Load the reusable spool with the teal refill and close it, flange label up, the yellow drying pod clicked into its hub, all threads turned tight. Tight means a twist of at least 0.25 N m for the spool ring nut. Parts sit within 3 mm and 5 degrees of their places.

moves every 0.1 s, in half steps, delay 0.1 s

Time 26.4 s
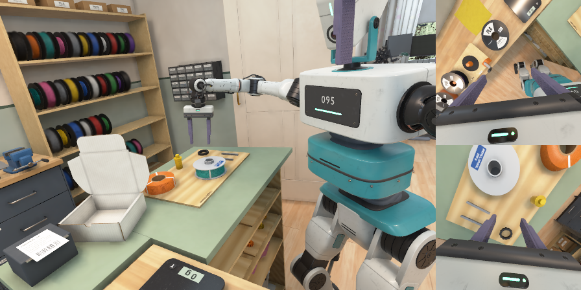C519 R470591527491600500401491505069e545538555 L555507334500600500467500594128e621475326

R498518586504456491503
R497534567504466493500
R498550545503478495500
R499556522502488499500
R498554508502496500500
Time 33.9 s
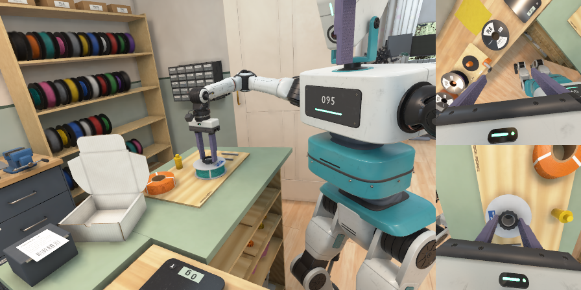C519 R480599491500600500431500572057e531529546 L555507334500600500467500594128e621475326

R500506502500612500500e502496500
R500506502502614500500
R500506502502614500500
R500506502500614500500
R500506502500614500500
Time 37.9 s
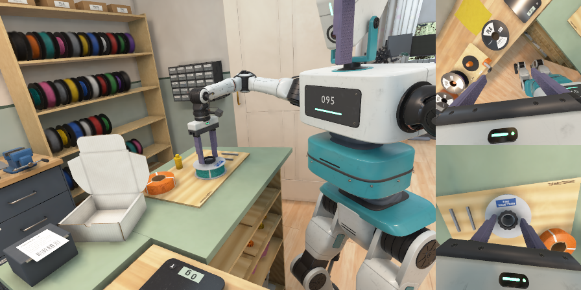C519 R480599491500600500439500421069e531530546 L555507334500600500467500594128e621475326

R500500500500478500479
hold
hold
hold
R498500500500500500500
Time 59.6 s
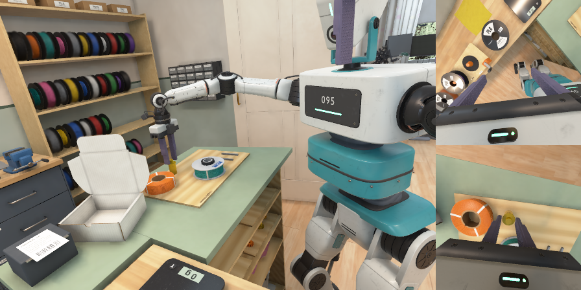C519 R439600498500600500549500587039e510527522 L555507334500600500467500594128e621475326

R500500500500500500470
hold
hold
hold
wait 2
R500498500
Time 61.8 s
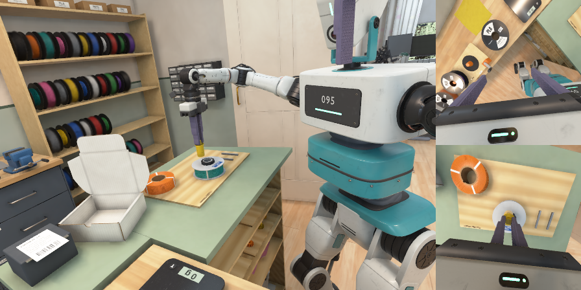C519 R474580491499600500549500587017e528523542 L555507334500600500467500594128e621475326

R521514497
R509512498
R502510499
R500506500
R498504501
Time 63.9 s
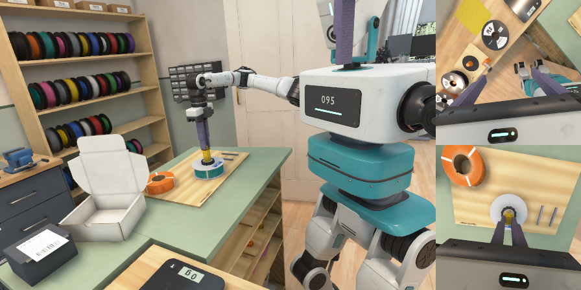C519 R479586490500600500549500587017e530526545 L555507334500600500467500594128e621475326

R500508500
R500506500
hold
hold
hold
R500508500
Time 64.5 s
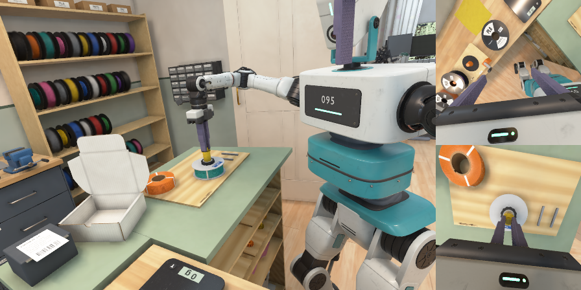C519 R479587490500600500549500587017e530526545 L555507334500600500467500594128e621475326

R500516500e502498500
R500528500e500502500
R500536500e501506502
R500540500
R500536500
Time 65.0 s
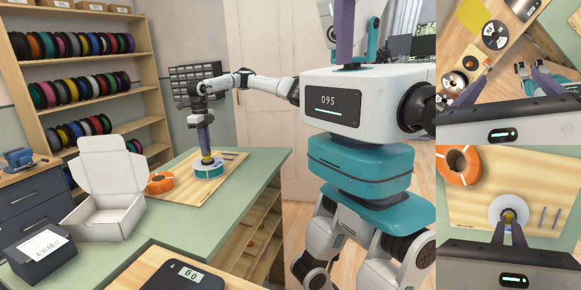C519 R479593490500600500549500587017e530527545 L555507334500600500467500594128e621475326

R500530500
R500526500
R500532500
R500532500
R500526500
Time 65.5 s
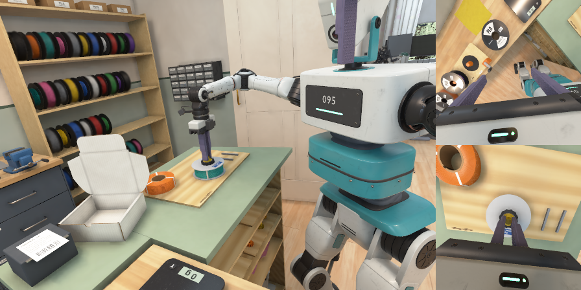C519 R479598490499600501549500587017e530528545 L556507334500600500467500594128e621475326

R500516500
R500504500
R500496500
R500492500
R500490500
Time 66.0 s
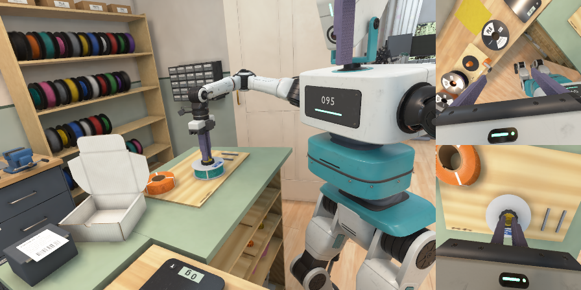C519 R479598490500600500549500587017e530528545 L555507334500600500467500594128e621476327

hold
hold
hold
R500500498
R500506498
hold
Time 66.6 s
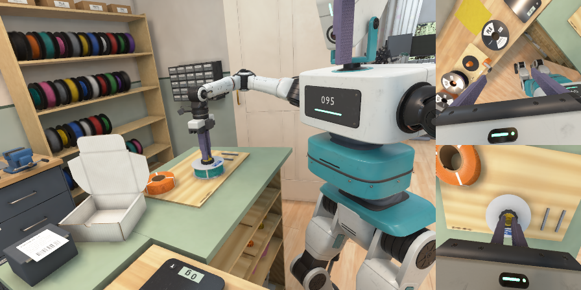C519 R479597490500600500549500587017e530528545 L555507335500600500467500594128e621475327

R500500500500500500534
hold
hold
hold
hold
hold
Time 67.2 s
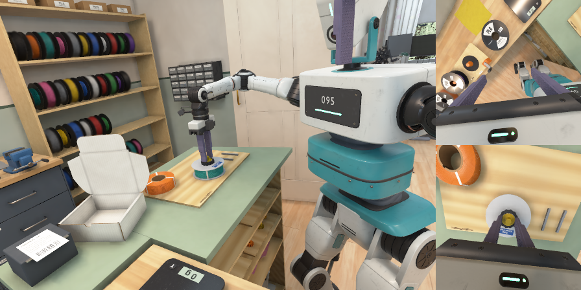C519 R479598490500600500549500587046e530528545 L555507334500600500467500594128e621475327

hold
R500492500
R500480500
R500464500
R504450501500500500507
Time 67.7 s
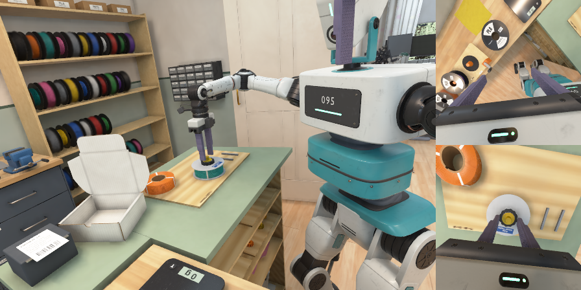C519 R479595490500600500549500587051e530528545 L555507334500600500467500594128e621475327

R516440500
R529436499500500500522
R546440496
R559448495500500498529e522490513
R563456496
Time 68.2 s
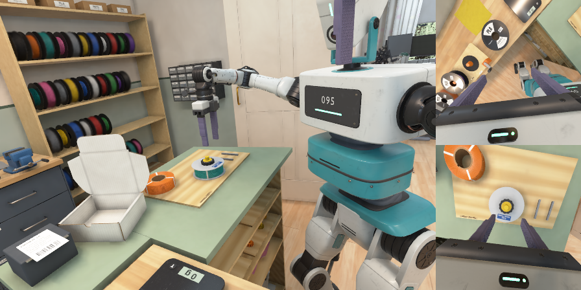C519 R485580490499600500549501587073e533526547 L555507334500600500467500594128e621476327

R558464497500500498504
R542476497
R525484500
R512492501
hold
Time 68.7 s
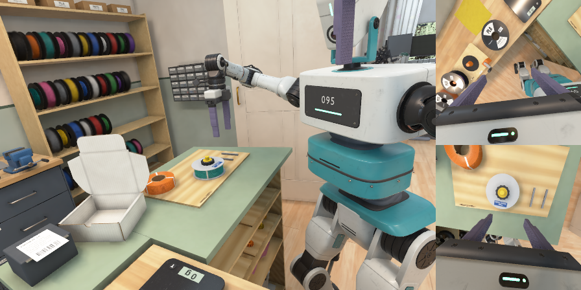C519 R498571489500600500549500587090e537526549 L555507334500600500467500594128e621475327

hold
hold
hold
hold
hold
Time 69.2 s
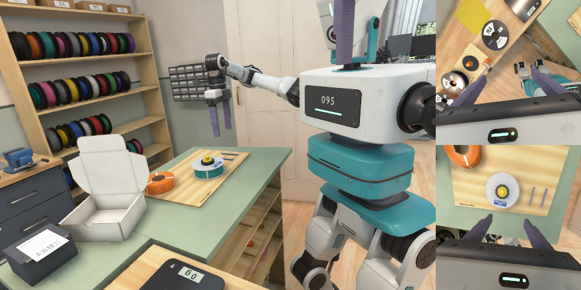C519 R499571489500600500549500587090e537526549 L555507334500600500467500594128e621475326

hold
hold
hold
hold
hold
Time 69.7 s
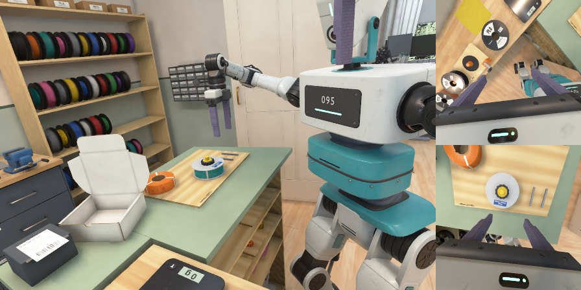C519 R499571489500600500549500587090e537526549 L555507334500600500467500594128e621475326

done
